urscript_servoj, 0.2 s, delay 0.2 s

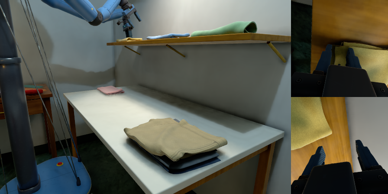R joints -29 54 77 -18 -97 -69, 723 65 544, 62 0 -79, 79 0 62, 70. L joints 5 64 43 9 -102 -2, 758 242 436, 10 -14 -98, 0 -99 14, 34. Torso joints 836. Base. Camera -46 -1278 350, 52 82 -25, 84 -54 0
servoj([-0.5078, 0.9448, 1.3523, -0.3092, -1.6890, -1.1971]) # right
rq_move(64) # right
servoj([0.0867, 1.1239, 0.7523, 0.1511, -1.7798, -0.0419]) # left
rq_move(162) # left
set_torso([0.836])
set_base([0.000, 0.000, 0.0000])

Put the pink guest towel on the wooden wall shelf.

servoj([-0.5082, 0.9446, 1.3532, -0.3096, -1.6896, -1.1972]) # right
servoj([0.1047, 1.0830, 0.8429, 0.1670, -1.7930, -0.0482]) # left
rq_move(141) # left
